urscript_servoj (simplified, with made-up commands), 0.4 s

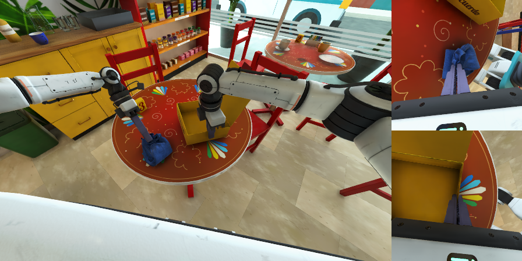R joints 85 6 -93 78 82 -90 -44, 481 4 809, 5 -8 -100, -89 -45 -1, 3. L joints 86 55 -103 79 -54 83 -20, 425 264 798, -35 -46 -82, -49 -65 58, 4. Torso joints 291. Base. Head 9 52. Camera 145 12 1253, 61 10 -78, 16 -99 0
right: servoj([1.4914, 0.1046, -1.6199, 1.3654, 1.4351, -1.5632, -0.7708])
right: rq_move(250)
left: servoj([1.4988, 0.9528, -1.8053, 1.3724, -0.9494, 1.4546, -0.3542])
left: rq_move(247)
set_torso([0.291])
set_base([0.000, 0.000, 0.0000])
set_head([0.1654, 0.9003])

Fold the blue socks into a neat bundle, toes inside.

right: servoj([1.5026, 0.1550, -1.6658, 1.5396, 1.3848, -1.5424, -0.9200])
right: rq_move(255)
left: servoj([1.4951, 0.9102, -1.8130, 1.3248, -0.9660, 1.5022, -0.4388])
left: rq_move(255)
set_torso([0.294])
set_head([0.1627, 0.8998])
